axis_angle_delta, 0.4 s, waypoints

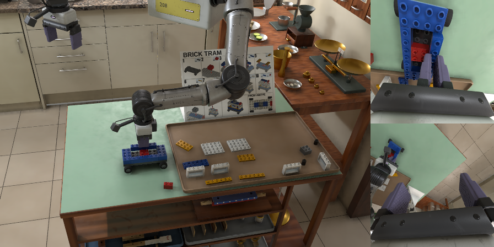R 593 -140 437, 0 0 -100, 0 -100 0, 94. L 545 120 79, 1 -2 -100, -77 -64 0, 8. Base. Camera 1385 711 958, -71 -36 -61, -47 88 4

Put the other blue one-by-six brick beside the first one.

left position: 0.0 0.0 -0.2; rotation: 0.79 0.62 0.00 0.7; gripper: 0.1
base: 0.0 0.0 0.0
